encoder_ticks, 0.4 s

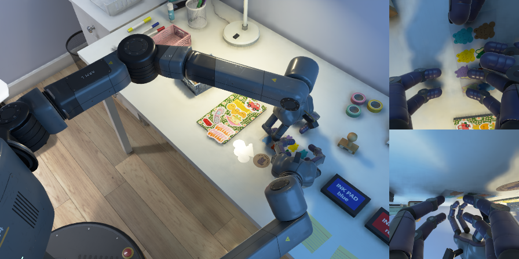R joints 72 -5 -72 36 -71 41 35, 793 324 33, 28 82 -50, -95 32 1, 38, tips 22 -29 176, 22 29 176, -22 28 176, -22 -28 176. L joints 96 45 -100 65 94 -87 53, 774 420 -1, 1 5 -100, -84 -54 -4, 48, tips 22 33 156, 22 -34 157, -22 -34 157, -22 34 157. Torso joints 385. Camera 598 -279 934, -11 60 -79, 99 7 -8
2866,1991,1229,2458,1244,2510,2448,38,22,-29,176,22,29,176,-22,28,176,-22,-28,176,3143,2559,910,2792,3114,1058,2648,48,22,33,156,22,-34,157,-22,-34,157,-22,34,157,385

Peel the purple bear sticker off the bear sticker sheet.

2861,1984,1226,2445,1242,2510,2437,47,22,-30,176,22,36,178,-22,29,176,-22,-29,176,3144,2558,912,2791,3113,1054,2648,49,22,34,157,22,-34,157,-22,-34,157,-22,34,157,384
